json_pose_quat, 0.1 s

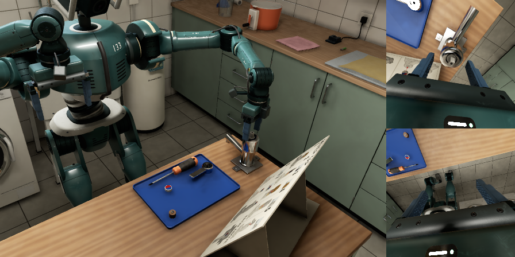R 351 -207 366, 0 0 -100, 0 -100 0, 110. L 498 359 148, 1 -1 -100, -26 97 -2, 72. Base. Camera 1101 -419 821, -63 53 -57, 62 78 5
{"right": {"position": [0.351, -0.207, 0.366], "rotation": [0.001, -1.000, 0.000, 0.000], "gripper": 0.110}, "left": {"position": [0.498, 0.359, 0.148], "rotation": [0.005, -0.129, 0.992, -0.007], "gripper": 0.072}, "base": [0.000, 0.000, 0.000]}

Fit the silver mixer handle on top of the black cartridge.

{"left": {"position": [0.494, 0.348, 0.154], "rotation": [0.002, -0.232, 0.973, -0.008], "gripper": 0.069}}
